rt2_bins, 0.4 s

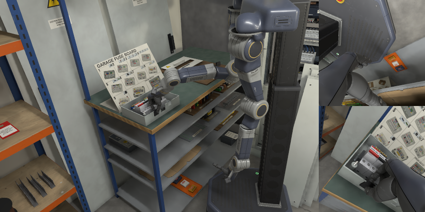R 498 99 917, 1 -1 -100, 87 -49 2, 2, tips 16 35 125, 16 59 126, 7 45 64, -10 42 58, -22 41 52. L 171 93 512, 72 -58 -38, 49 6 87, 96, tips 15 12 123, 21 -106 124, 4 -106 125, -13 -107 122, -28 -104 102. Base. Camera 162 1231 1616, 23 -84 -50, -97 -21 -10

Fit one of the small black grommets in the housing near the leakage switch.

0 129 127 139 128 128 128 233 128 121 129 126 135 129 128 128 128 128 128 128 128 128 128 128 128 128 128 128 128 0 128 128 128 128 128 128 128 128 128 128 128 128 128 128 128 128 128 128
